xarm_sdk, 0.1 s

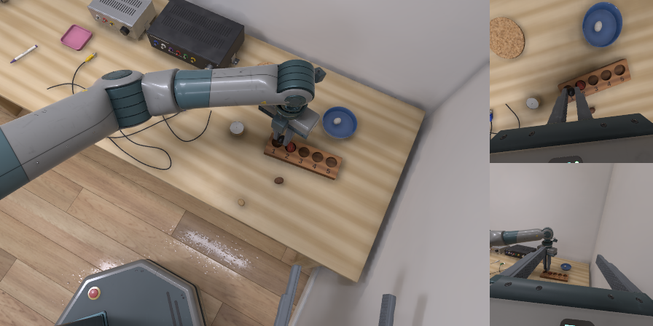R 615 23 343, 56 82 -8, 83 -56 -2, 128. L 678 382 59, 0 0 -100, 60 -80 0, 18. Camera 486 75 883, 9 31 -95, 96 -30 -1
right.set_servo_cartesian([614.6, 23.2, 343.3, -163.0, -85.2, 38.7])
right.set_gripper_position(850)
left.set_servo_cartesian([677.6, 381.6, 58.7, 179.8, -0.2, 37.0])
left.set_gripper_position(121)

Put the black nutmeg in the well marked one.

right.set_servo_cartesian([614.9, 22.9, 343.0, -162.7, -85.3, 38.4])
left.set_servo_cartesian([668.3, 389.3, 49.9, 180.0, 0.1, 37.0])
left.set_gripper_position(110)
